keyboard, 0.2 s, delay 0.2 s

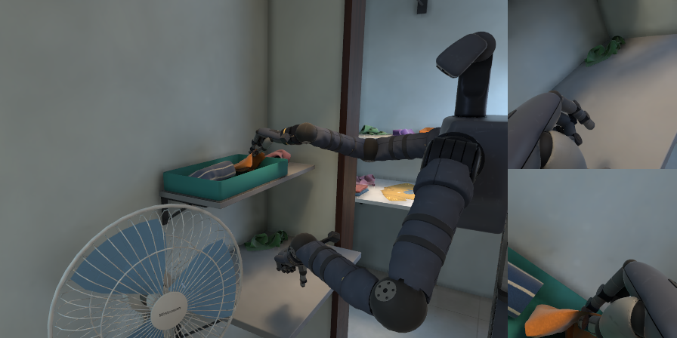R -4 219 1360, -56 75 34, -64 -66 39, 0, tips 16 38 126, 18 52 126, 7 45 63, -10 43 56, -22 42 51. L 128 547 1025, 15 95 28, 40 20 -90, 33, tips 15 -13 124, 15 -80 125, 6 -44 75, -10 -40 66, -21 -39 59. Base. Camera 1419, 0 21 98, 100 0 0

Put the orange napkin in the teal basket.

R> d9 f6 s5 k1 l2
